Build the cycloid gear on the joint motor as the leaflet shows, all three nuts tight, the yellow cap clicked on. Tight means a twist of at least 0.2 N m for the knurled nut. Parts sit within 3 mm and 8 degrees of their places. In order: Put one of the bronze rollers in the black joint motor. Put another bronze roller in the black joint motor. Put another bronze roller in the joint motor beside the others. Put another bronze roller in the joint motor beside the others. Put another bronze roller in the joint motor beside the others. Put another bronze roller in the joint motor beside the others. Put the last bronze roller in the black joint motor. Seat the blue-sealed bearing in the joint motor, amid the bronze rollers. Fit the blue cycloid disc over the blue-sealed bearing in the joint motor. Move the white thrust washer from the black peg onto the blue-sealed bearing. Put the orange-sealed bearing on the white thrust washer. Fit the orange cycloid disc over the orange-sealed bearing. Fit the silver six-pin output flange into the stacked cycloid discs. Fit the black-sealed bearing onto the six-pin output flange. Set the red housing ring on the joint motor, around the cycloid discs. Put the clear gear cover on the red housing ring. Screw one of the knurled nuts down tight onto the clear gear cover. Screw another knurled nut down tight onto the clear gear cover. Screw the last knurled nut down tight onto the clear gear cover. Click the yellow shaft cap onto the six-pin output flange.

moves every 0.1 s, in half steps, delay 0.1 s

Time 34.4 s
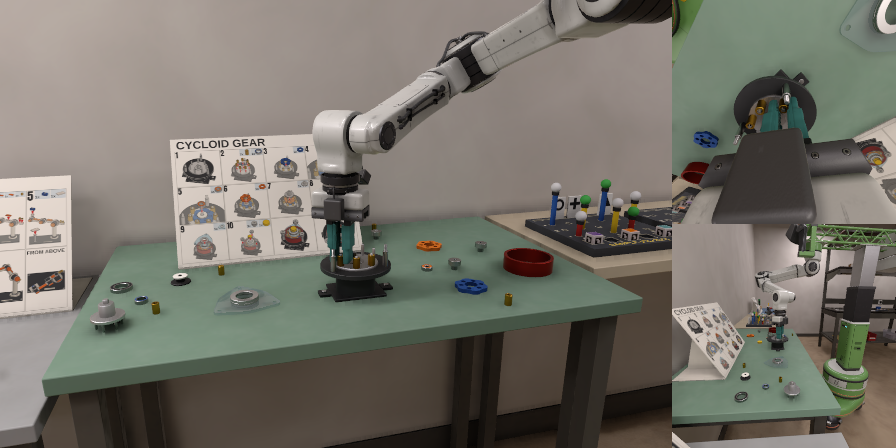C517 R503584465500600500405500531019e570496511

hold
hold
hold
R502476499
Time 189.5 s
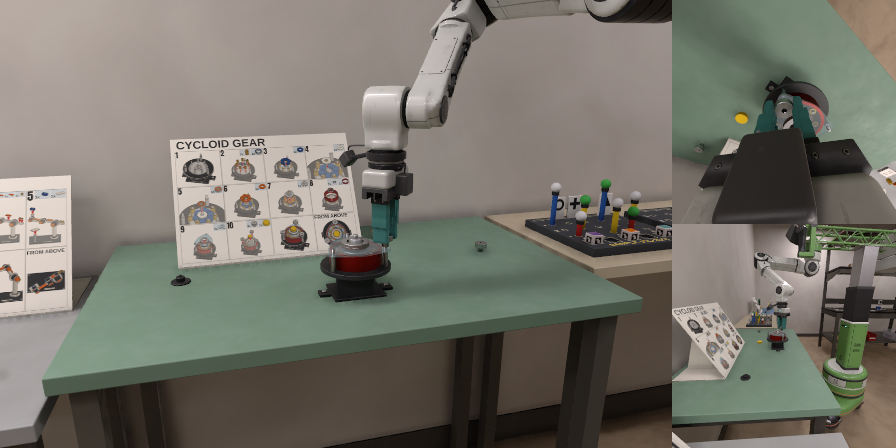C517 R523574466500600500444500417025e573465515

R501500502500616500500
R500500500500614500500e528552505
R500500500500614500500
R500500500500614500500
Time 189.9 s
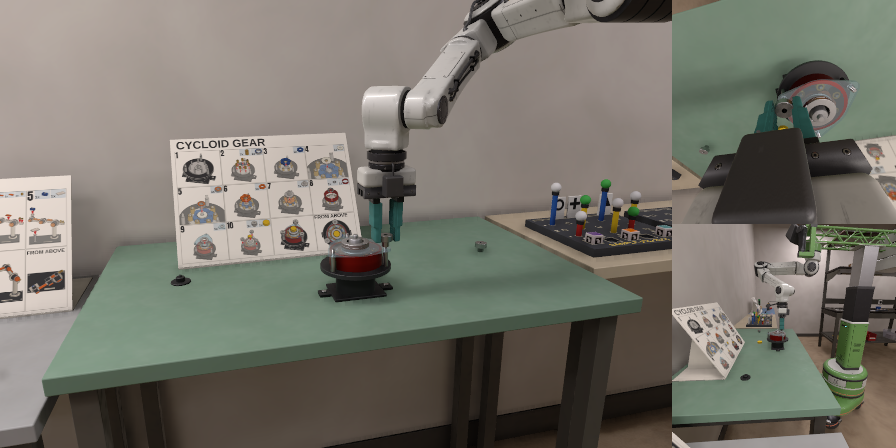C517 R524574466500600500401500486025e581477518

R500500500500614500500e530554499
R500500500500614500500
R500500500500616500500
R498500501500616500500e527558491
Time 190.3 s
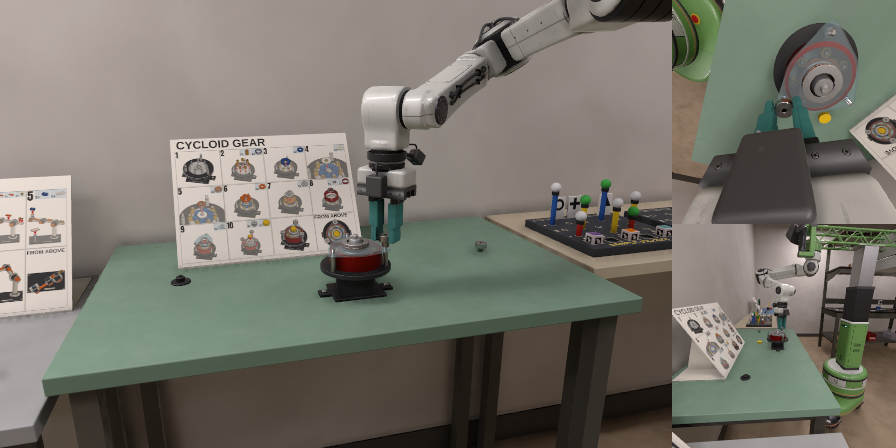C517 R524574466500600500423500564025e587489517

R498500501500614500500
R498500501500614500500e524558486
R498500501500614500500
R498500501500614500500e523560480
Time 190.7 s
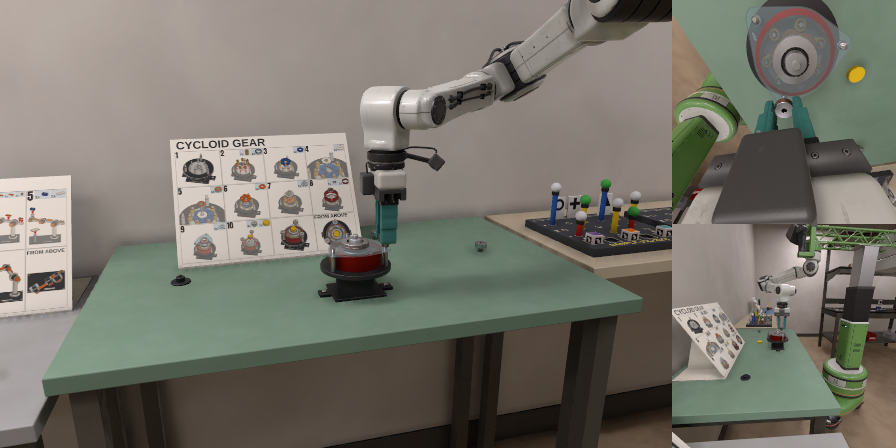C517 R524574466500600500496500600025e593501515

R498500501501616502500e518546483
R498500501501616502500e515542482
R498500501500614500500
R499498503500614500500e517560470
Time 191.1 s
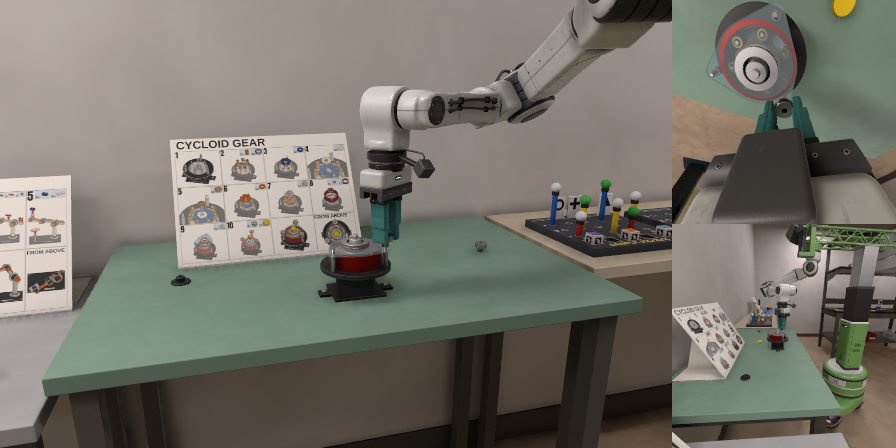C517 R524574466500600500572500570025e597512511

R499498503501614502500
R499498503503614501500e514562460
R499498503502608499510
R499498503500570500507e506528478
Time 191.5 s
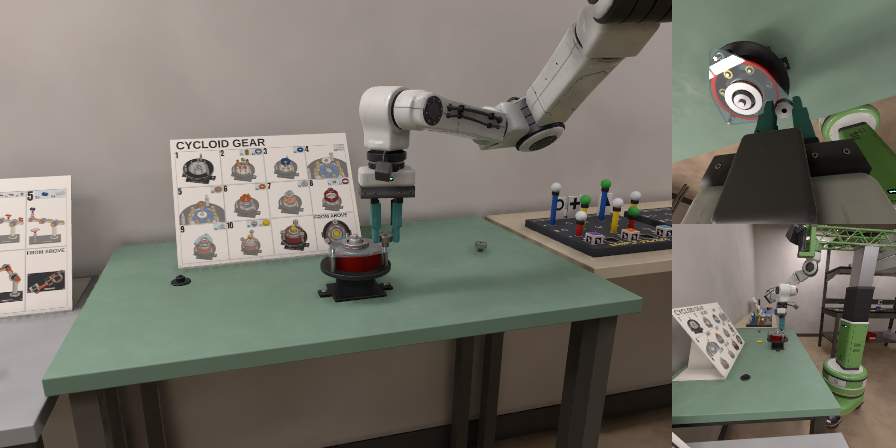C517 R524574466500600500600500495025e600525504

R499498503501522502500e499486510
R499498503501466502500e491448537
R499498503500422500500
R502500499500398500500e483434539
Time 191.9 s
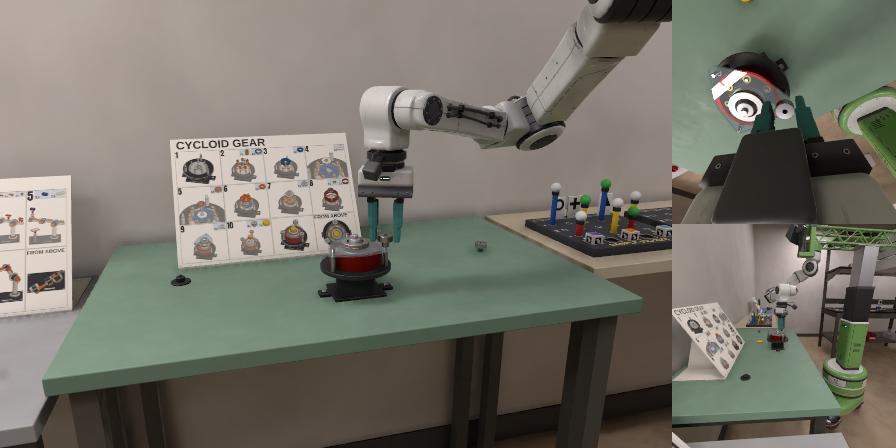C517 R524574467500600500600500492032e600525504

R502500499500390500500
R500500500500386500500
R499500498500386500500e484454521
R499498498498386501500
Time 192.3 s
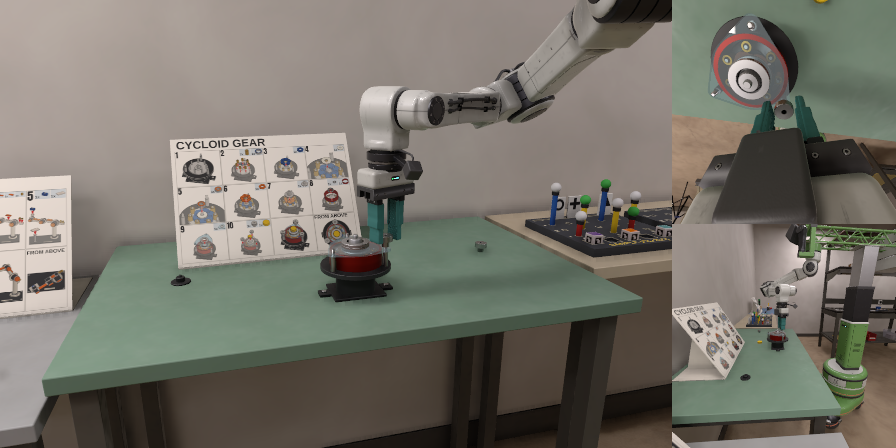C517 R524574467500600500575500566032e597512511

R502498499498386501500
R500498500500386500500e477438520
R500500500500386500500
R500500500500386500500
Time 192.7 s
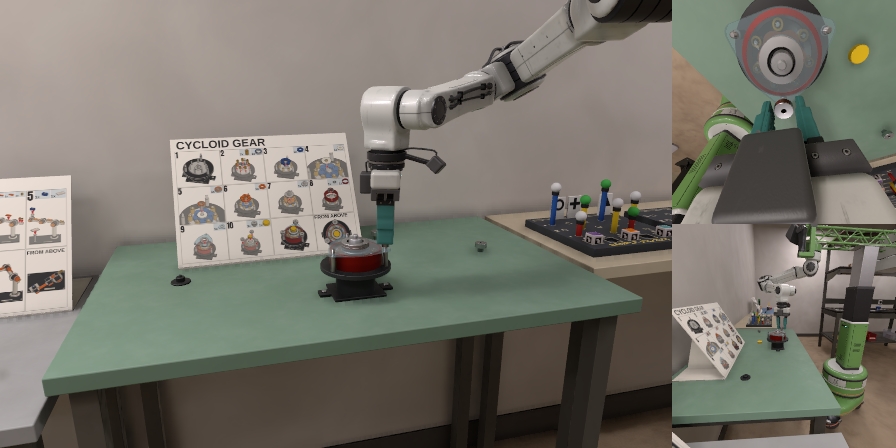C517 R523574466500600500502500600032e593501515

R500498500500386500500e472438511
R500498500500384500500
R500498500500384500500
R502500499500386500500e471444502
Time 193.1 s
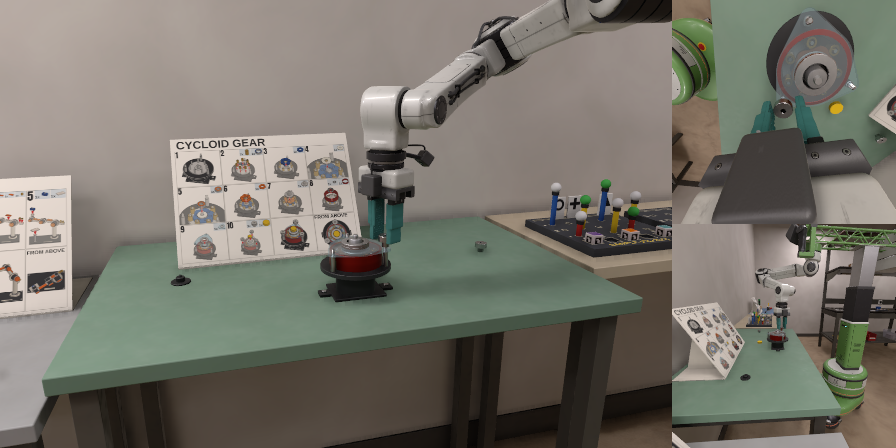C517 R524574466500600500427500568032e587488518

R500498500500386500500
R500498500500386500500
R500500500498386501500e470448496
R500500500498386501500
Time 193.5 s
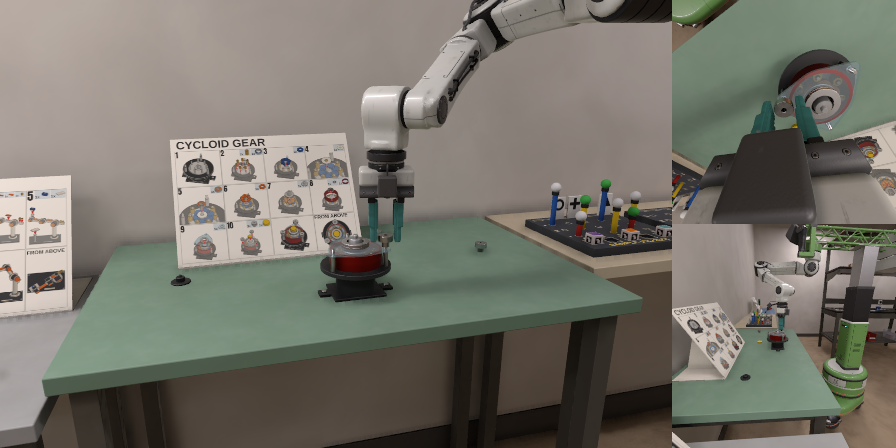C517 R524574466500600500400500492032e581477518

R500498500500386500500
R502498499500386500500e462444485
R500500500500388500468
R500500500500418500500
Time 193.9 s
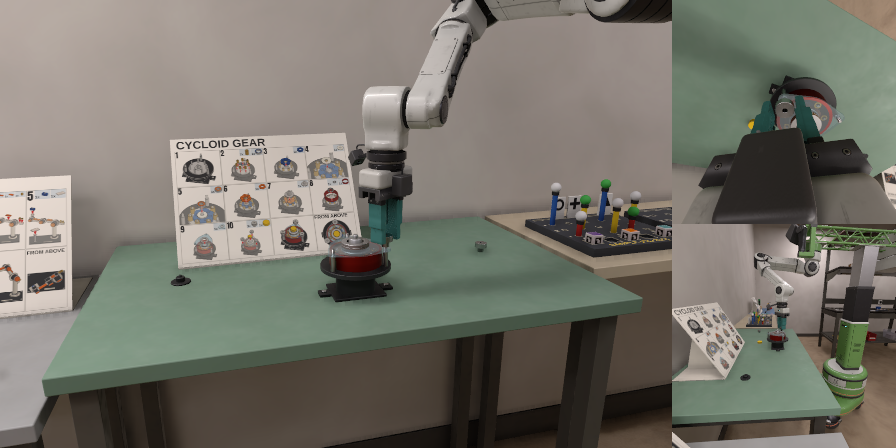C517 R524574466500600500439500421032e574466515

R500500500500462500500e500500500
R500498500500490500500
hold
R501500502
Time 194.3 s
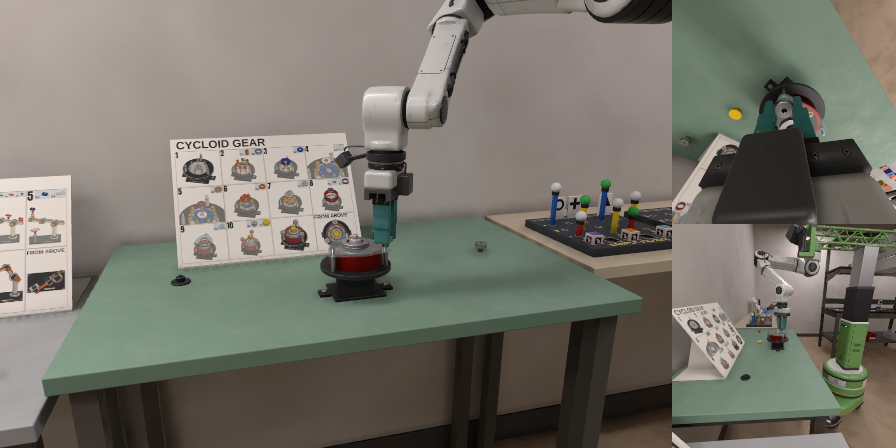C517 R523574466500600500463500407025e571463514

hold
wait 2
R501500502500546500500
R501500502500592500500
R501500502500614500500
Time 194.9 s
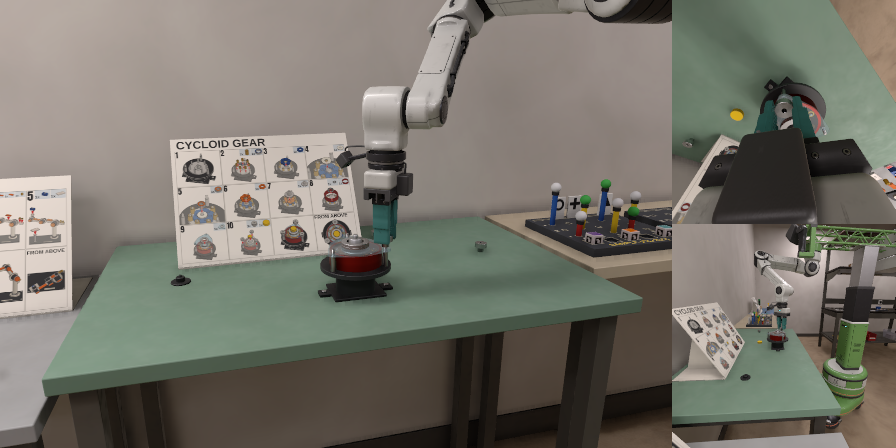C517 R523574466500600500460500408025e573465515

R501500502500616500500e534550511
R500500500500616500500
R500500500500614500500
R500500500500614500500e529554502
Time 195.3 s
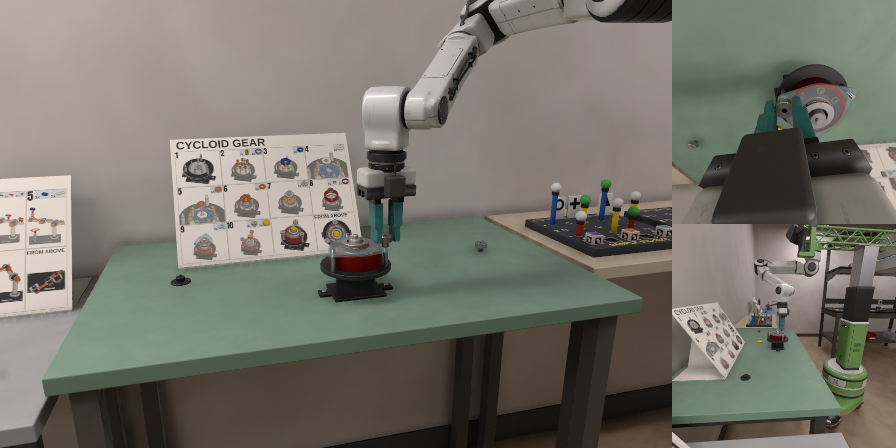C517 R524574466500600500403500476025e580476517

R500500500500614500500
R500500500500614500500
R500500500500616500500e528554496
R498500501500616500500
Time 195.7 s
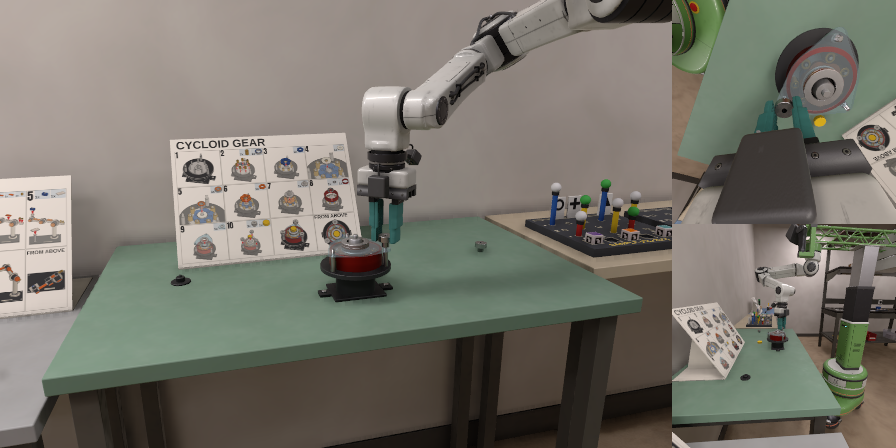C517 R524574466500600500417500556025e587488518

R498500501500614500500
R498498501500614500500
R498498501500614500500e526558485
R498498501500614500500
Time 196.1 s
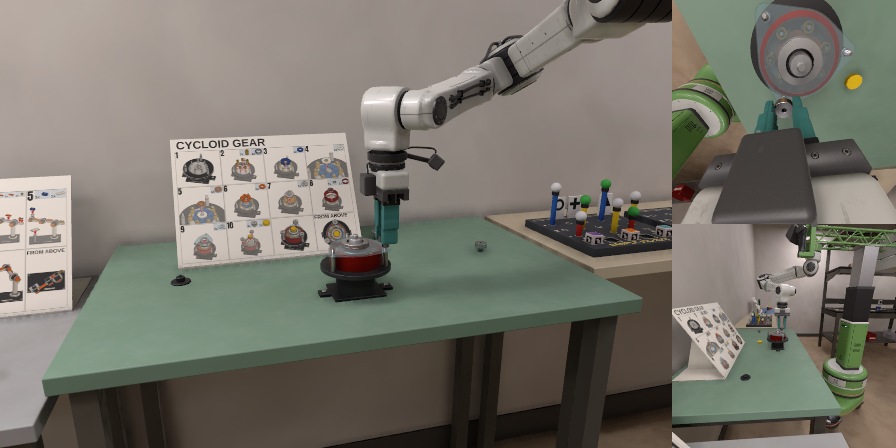C517 R524574466500600500486500599025e592500515

R497498502501614502500e522560478
R497500502501616502500
R498500501500616500500e521560472
R498500501500614500500
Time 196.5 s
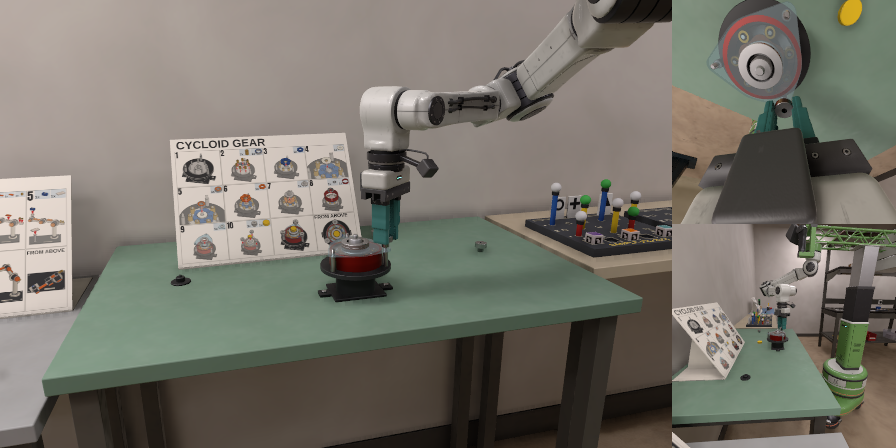C517 R524574466500600500564500577025e597513511

R499500503501614502500
R499498503503614501500e514564460
R499498503502608499510
R499498503500570500508e504528479
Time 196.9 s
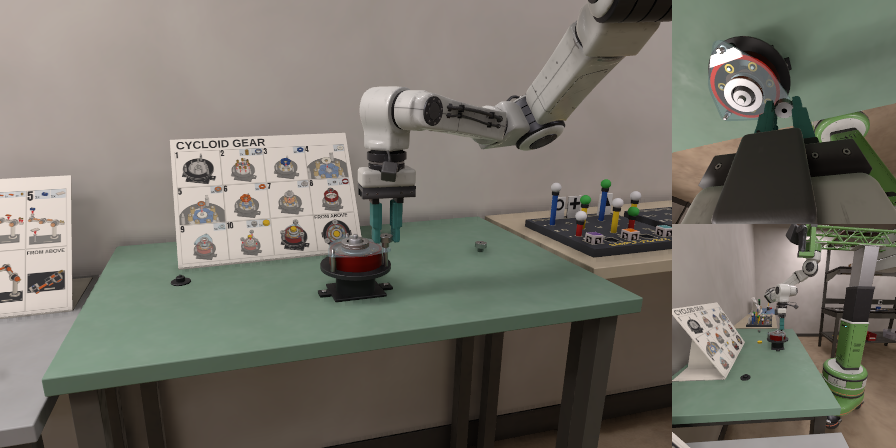C517 R524574466500600500600500505025e600526503

R499498503501522502500e499486510
R499498503501466502500e491448537
R499500503500422500500
R500500500500398500500e483434539
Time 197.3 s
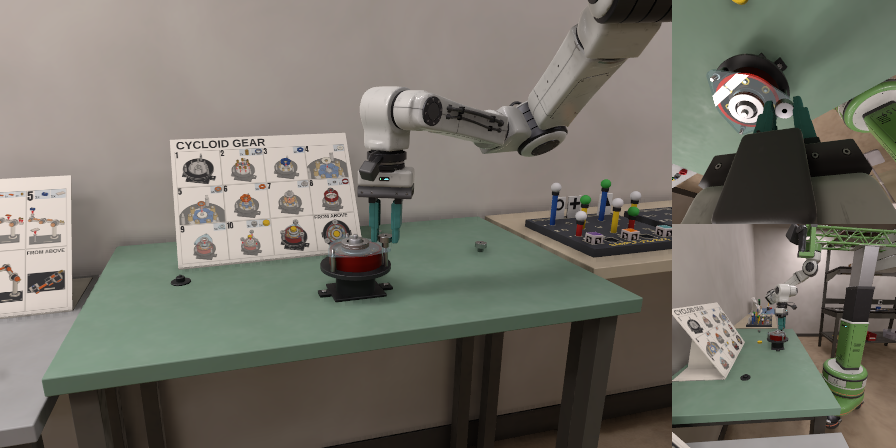C517 R524574467500600500599500484031e601526503

R501500497500390500500
R501498497500386500500
R500498500500386500500
R500498500500386500500
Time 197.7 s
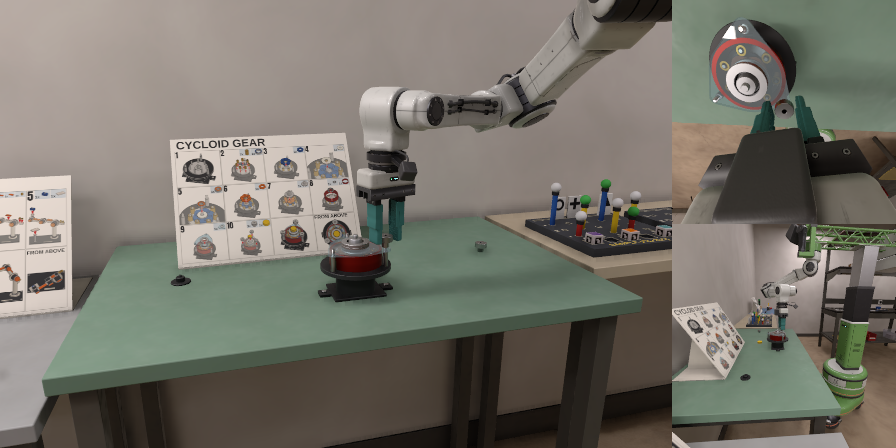C517 R524575466500600500582500558033e597513511

R500500500498386501500
R500500500498386501500
R502498499500386500500
R502498499500384500500e474438515
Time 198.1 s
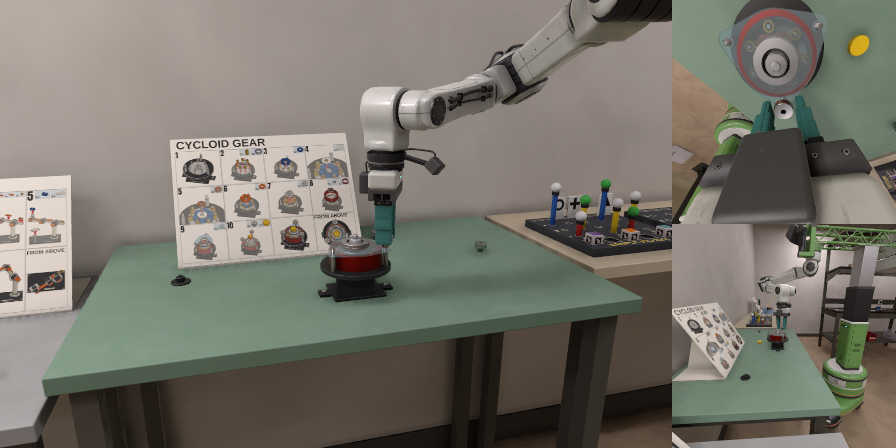C517 R524575467500600500513500599033e593501515

R500498500500384500500
R500500500500386500500
R500500500500386500500e473444506
R500500500500386500500
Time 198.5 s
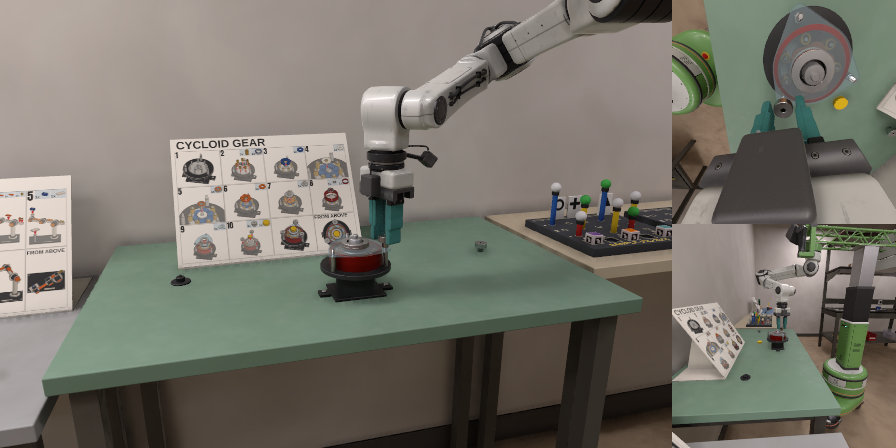C517 R524574466500600500435500576033e588489517

R500498500500386500500e468442500
R500498500500386500500
R500498500500386500500
R500498500498386501500e471446493
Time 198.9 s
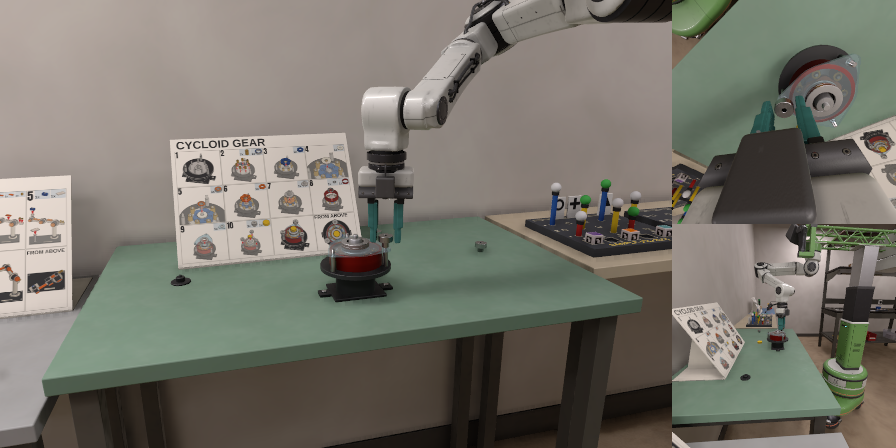C517 R524574466500600500400500502033e581477518

R500498500498386501500
R500500500500386500500
R500500500500388500467e463450484
R500498500500418500500
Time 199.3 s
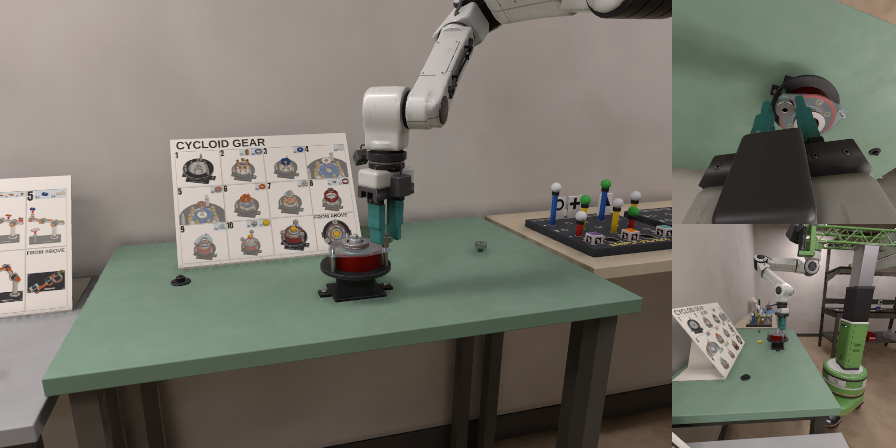C517 R524575466500600500431500428033e574467516

R500498500500462500500e496494498
R500500500500522500500e528538514
R501500502500578500500
R501500502500608500500
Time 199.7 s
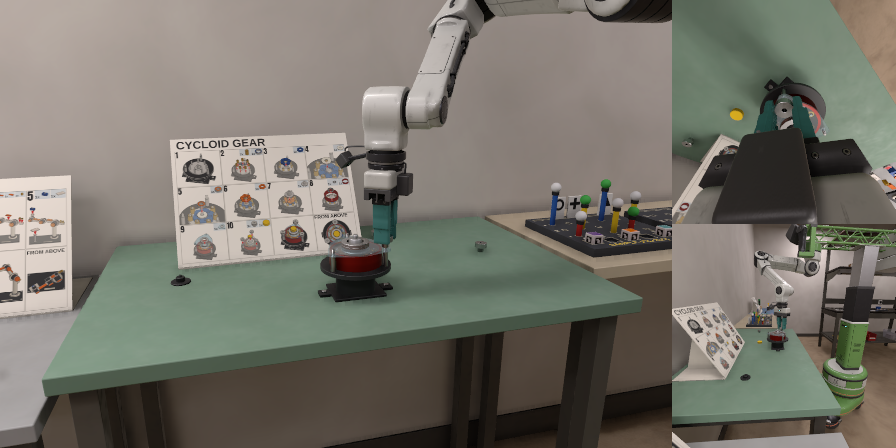C517 R523574466500600500455500411025e573465515

R501500502500616500500
R500500500500616500500e531554506
R500500500500614500500
R500500500500614500500
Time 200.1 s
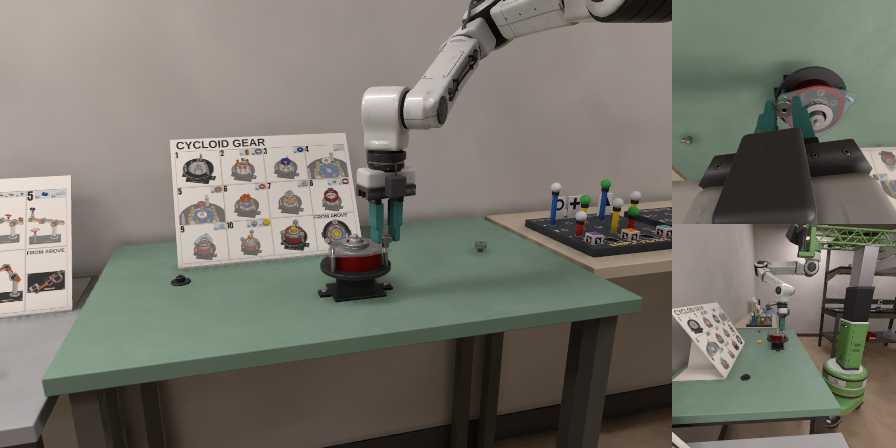C517 R524574466500600500404500470025e581477518

R500500500500614500500
R500500500500614500500e528556496
R500500500500614500500
R498500501500616500500
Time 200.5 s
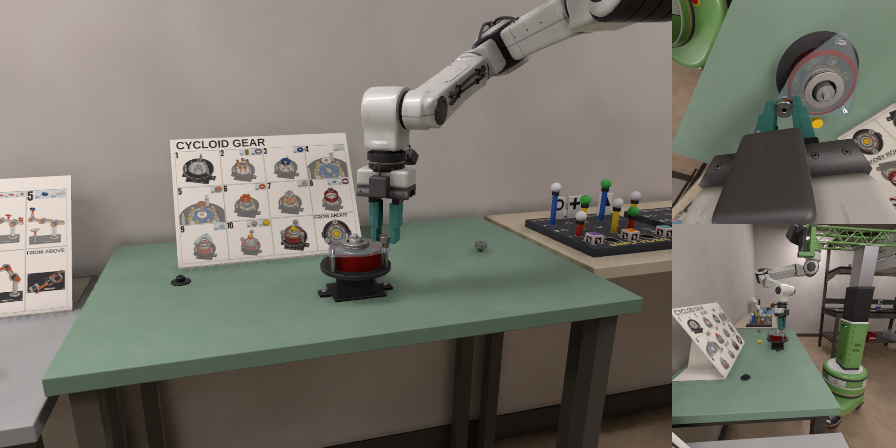C517 R524574466500600500414500550025e588489517

R498500501500616500500e525558488
R498500501500614500500
R498500501500614500500
R498500501500614500500e522560478
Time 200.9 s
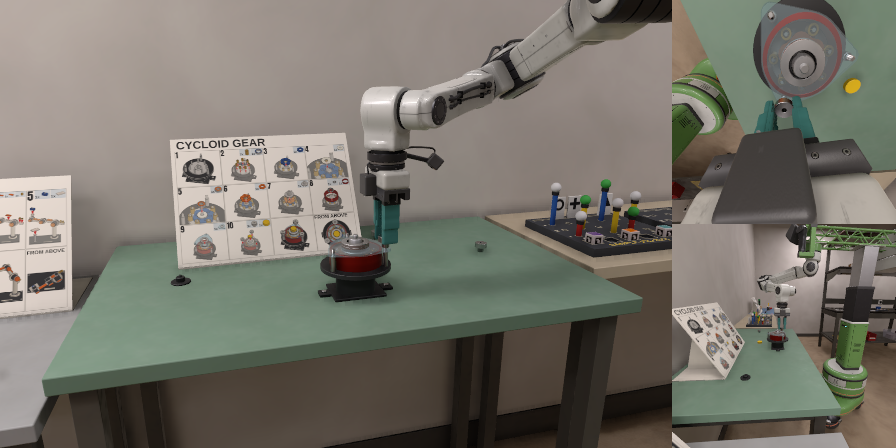C517 R524574466500600500479500598025e593502515

R498500501500614500500e515544482
R498500501501616502500e515542482
R498500501501616502500
R498500501500614500500
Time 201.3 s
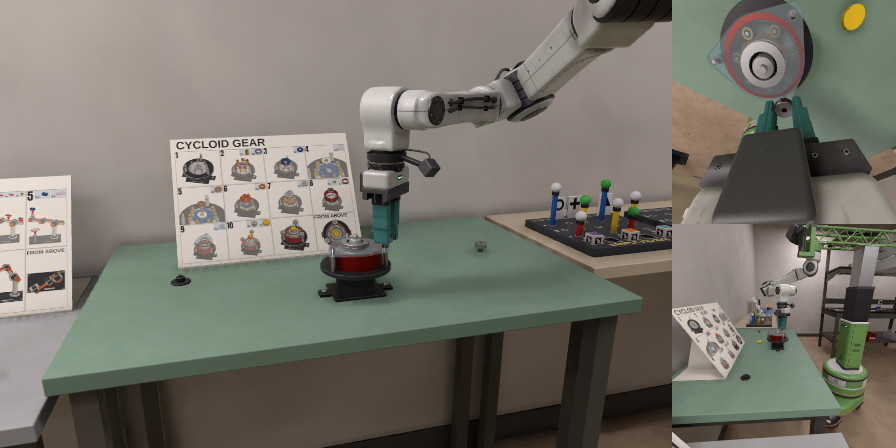C517 R524575466500600499559500581025e597513511

R499500503500614500500e516562463
R499500503502614499500
R499500503502614499500e510560457
R499500503500582500500
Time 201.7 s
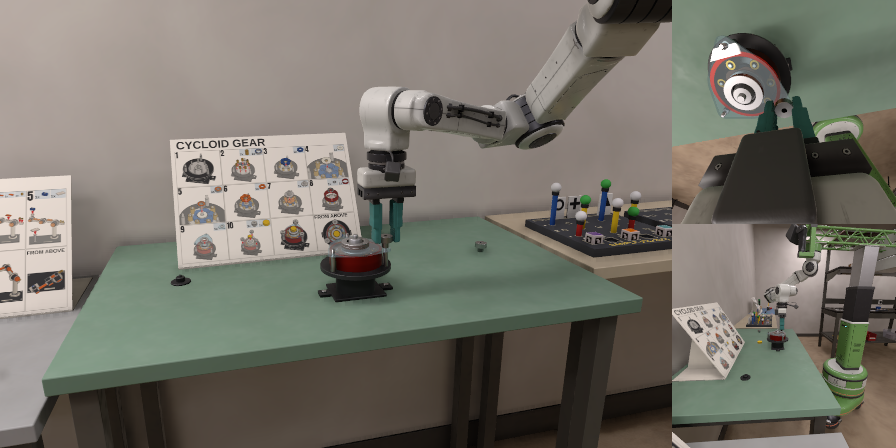C517 R524575466500600499599500511025e600526503

R499500503500536500500
hold
hold
R500500500500500500500
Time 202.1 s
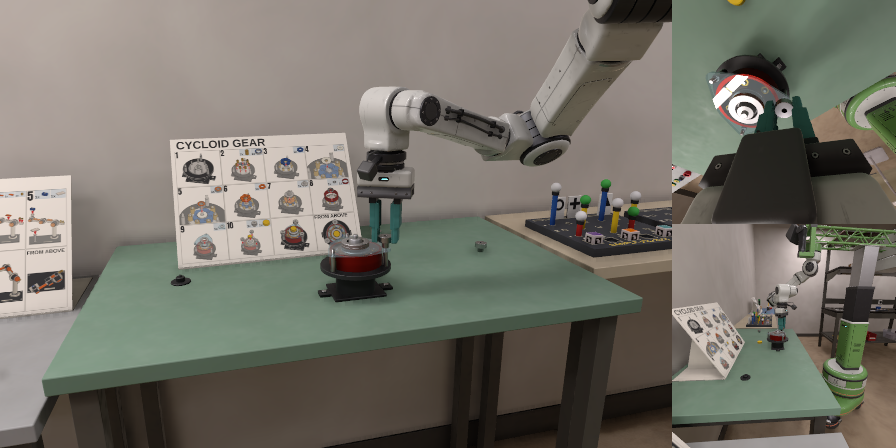C517 R524575466500600499597500474025e601532499

hold
hold
hold
R500500500500500500500
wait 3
R500500500500500500510e498492505
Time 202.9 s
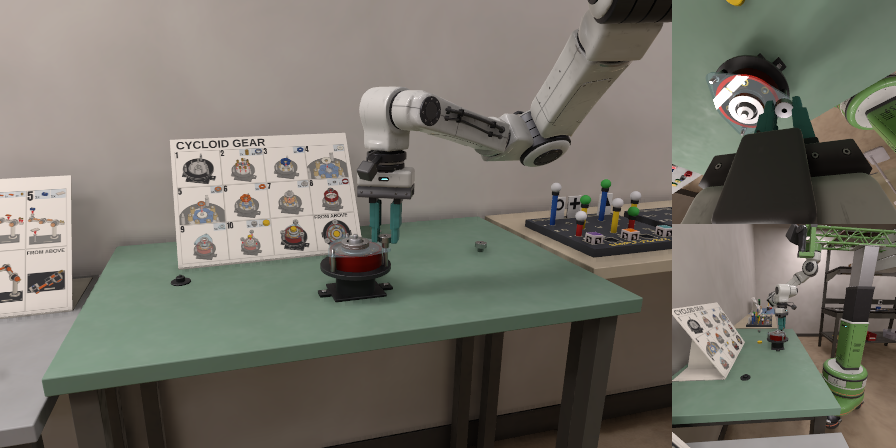C517 R524575466500600499597500474024e602532499

R499500503502494499508e493474520
R499500503503462501500e489450538
R499500503501426502500
R500500500500404500500e486438540
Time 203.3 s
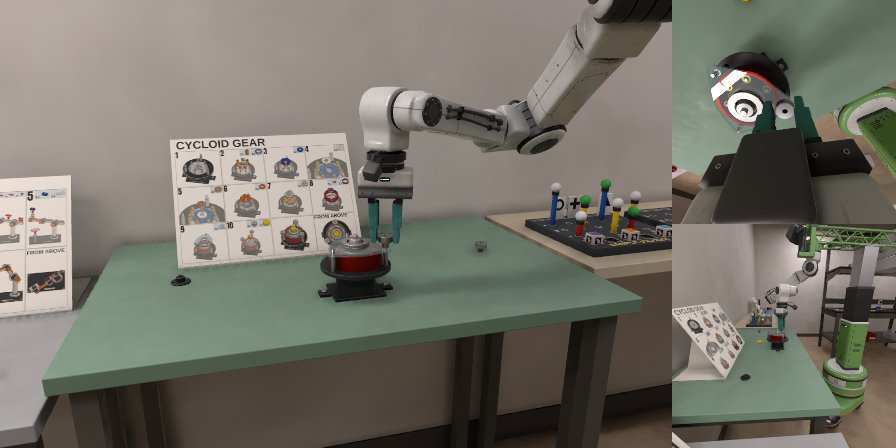C517 R524575467500600500600500492033e601527503

R501498497500392500500
R502498499500388500500
R502498499499386498500
R500498500500386500500
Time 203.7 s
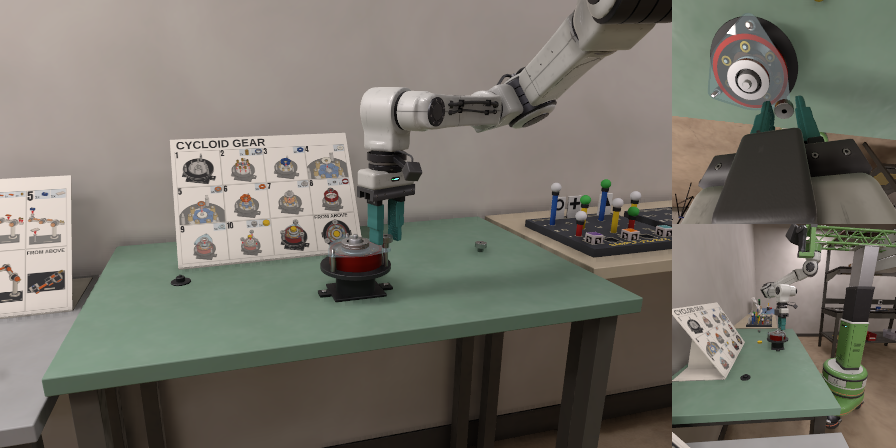C517 R524575466500600500577500564033e597514510

R499500498498386501500
R500500500498386501500
R500500500500386500500
R500498500500386500500e474440515
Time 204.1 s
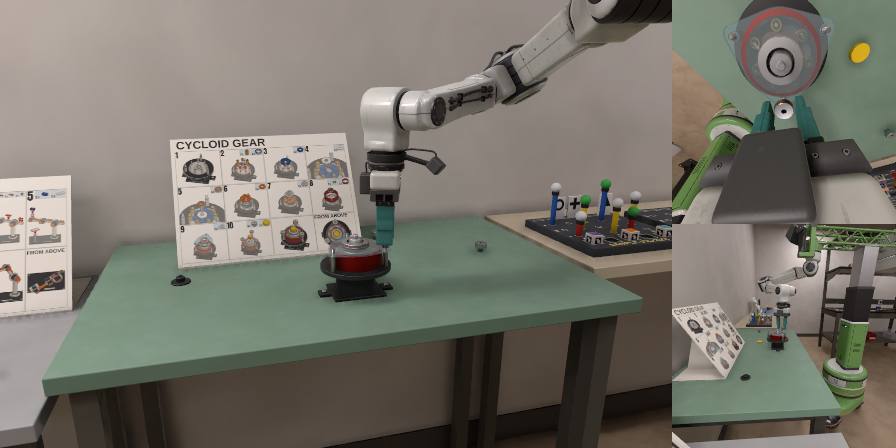C517 R524575466500600500504500600033e594503515

R500498500500386500500
R500498500500386500500
R502500499500386500500e472440507
R500498500500384500500
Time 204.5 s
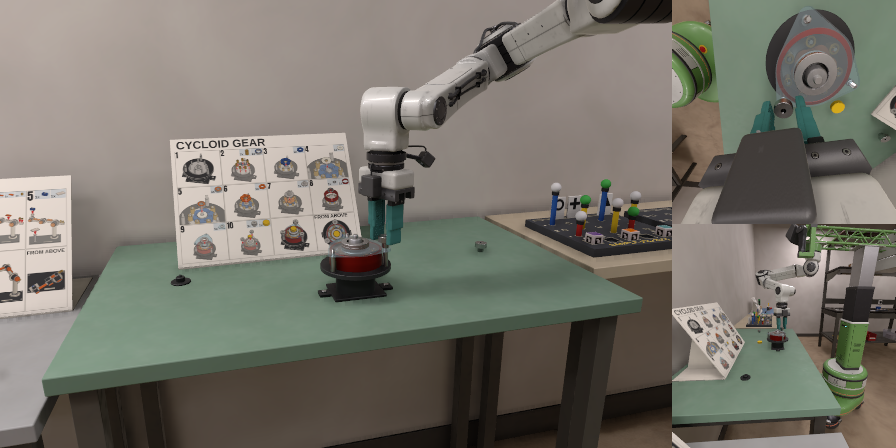C517 R523575466500600500429500570033e588491517

R500498500500384500500
R500500500500386500500e469444499
R500500500498386501500
R500498500498386501500
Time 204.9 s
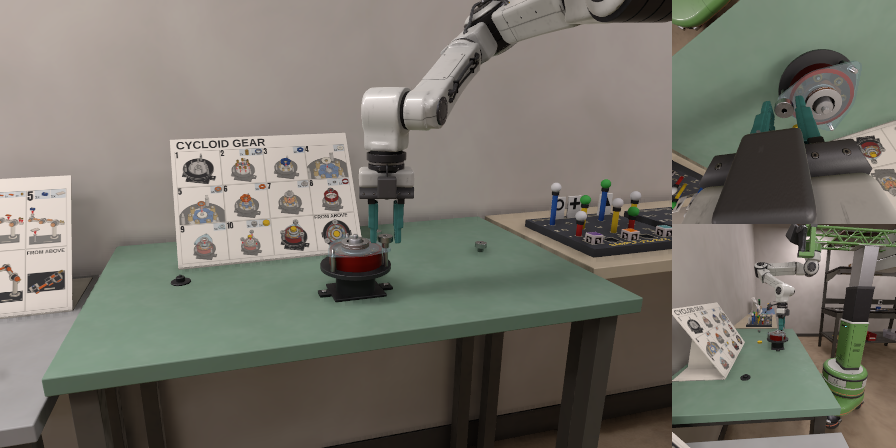C517 R524575466500600500400500494033e582479518

R500498500500386500500e468446493
R500498500500386500500
R500498500500386500467e464446486
R500500500500414500500
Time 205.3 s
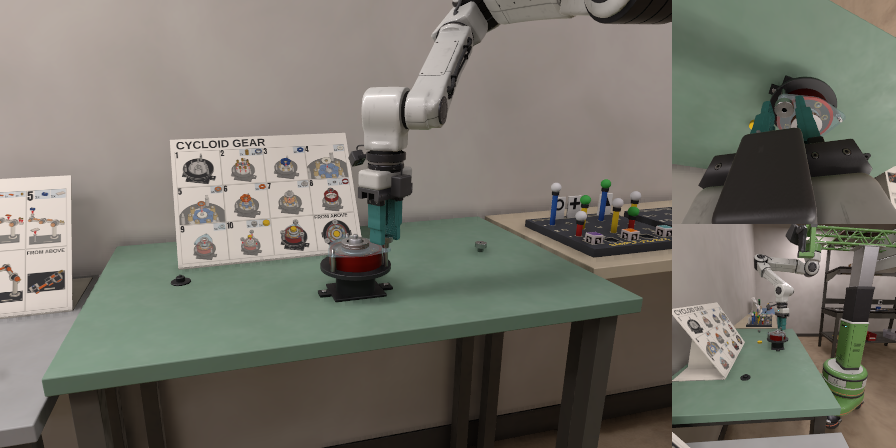C517 R523575466500600500437500422033e575468516

R500500500500458500500e494494497
R502500499500518500500e528536514
R503500501500572500500
R503500501500604500500
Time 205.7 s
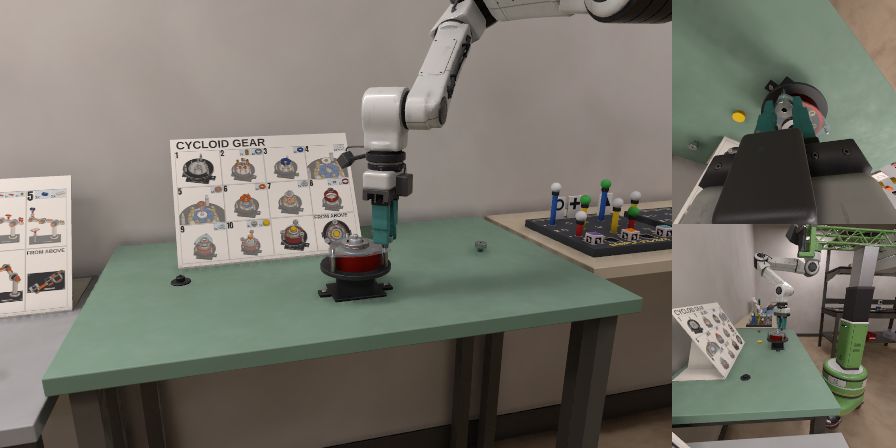C517 R523575466500600500449500414025e573466515

R502500499500616500500
R500500500500616500500
R500500500500616500500e531556503
R500500500500616500500
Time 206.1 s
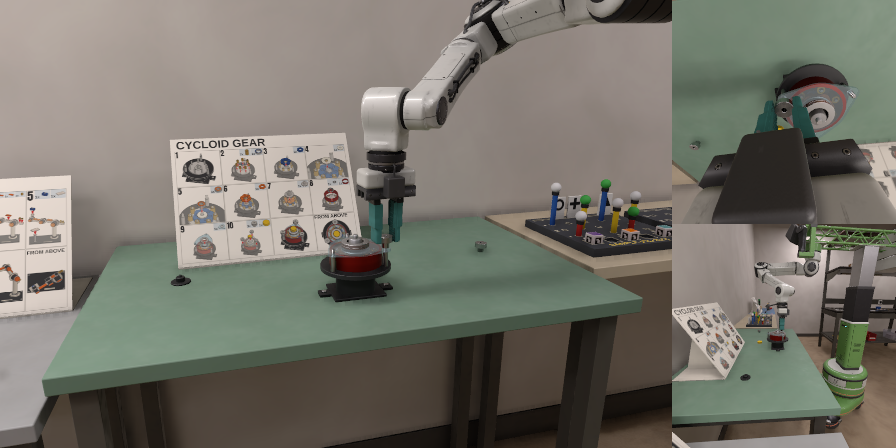C517 R524575466500600500402500478025e582479518

R500500500500614500500e526554497
R499500498500614500500
R499500498500614500500
R499500498500614500500e526560490
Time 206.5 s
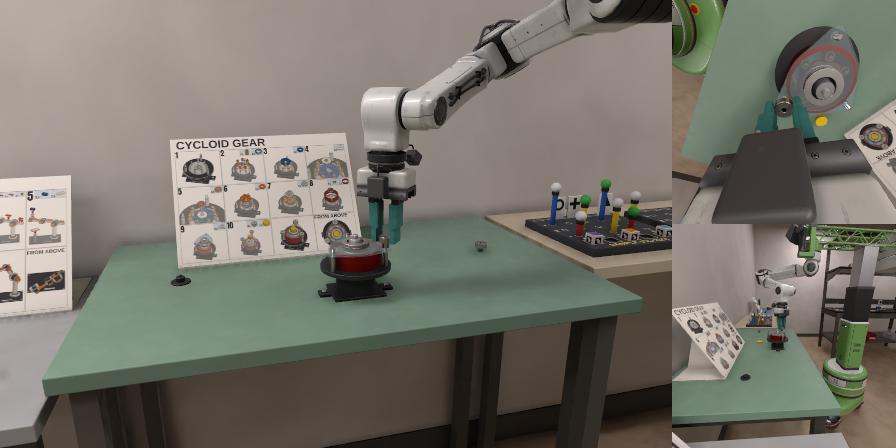C517 R524575466500600500418500558025e588490517

R497500499500614500500
R497500499500616500500e526558485
R497500499501616502500
R498500501501614502500e525560479
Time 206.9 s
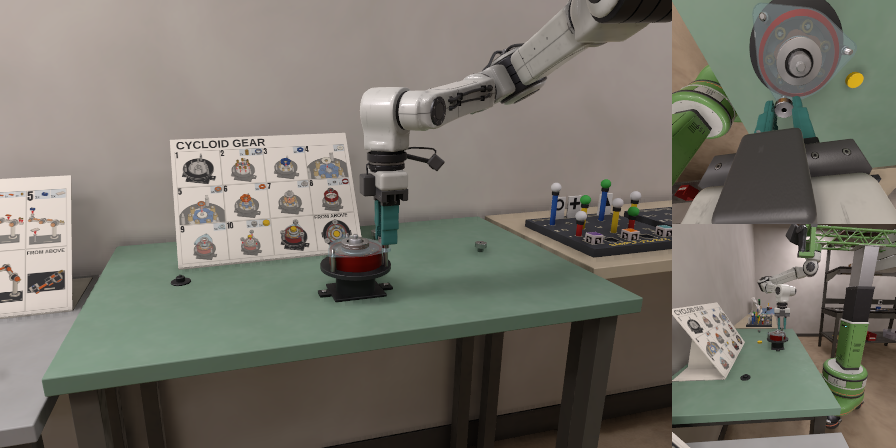C517 R524575466501600500488500599025e593503515

R497500502501614502500e518546483
R497500502501614502500e515544482
R497500502501616502500
R497500502500616500500e518562467
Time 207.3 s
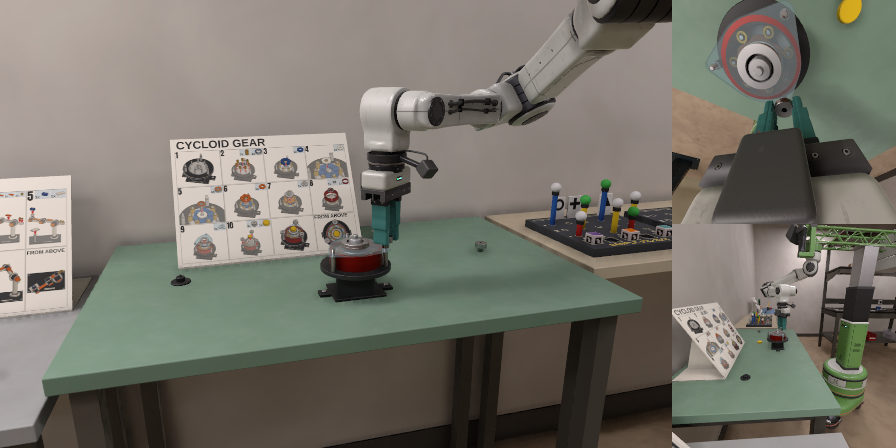C517 R524575466500600500565500576025e597513511

R497500502500614500500
R498500504501614502500
R498498504503614501510e513564454
R499498503502588499507e506540469
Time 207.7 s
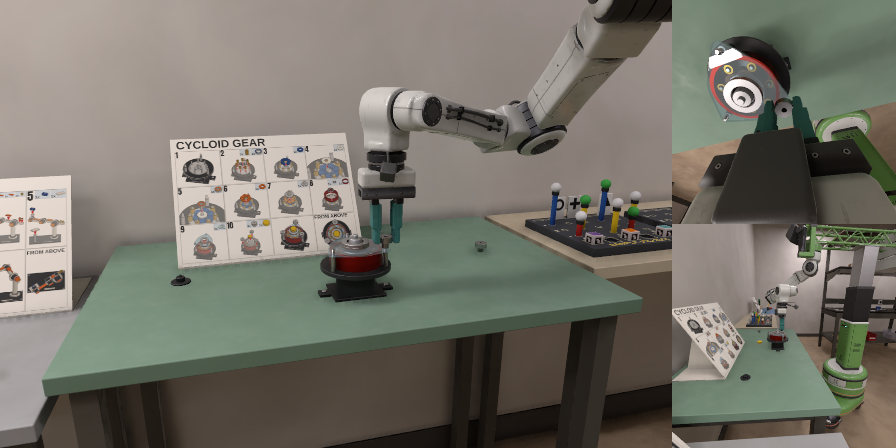C517 R524575466500600499600500503025e601527502

R499498503501544502500e502508495
R499500503501488502500e495464528
R500500500500440500500
R500500500500410500500e487436542
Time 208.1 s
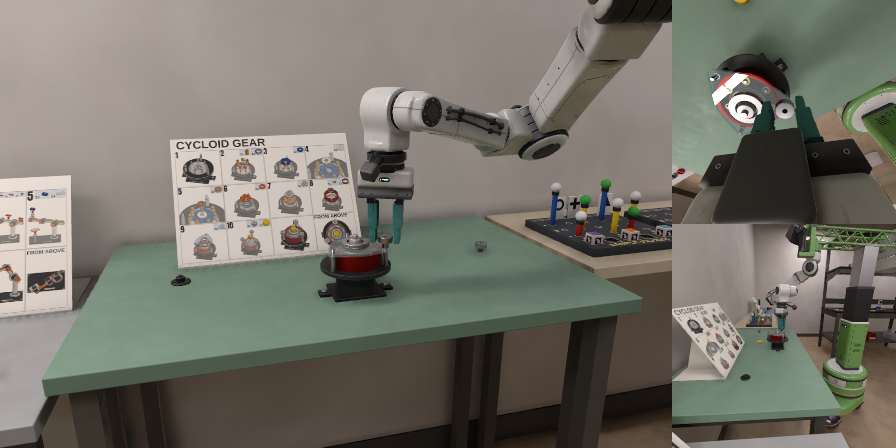C517 R524575467500600500599500485032e601529501

R499500498500396500500
R502498499500388500500
R500498500500386500500
R500500500498386501500
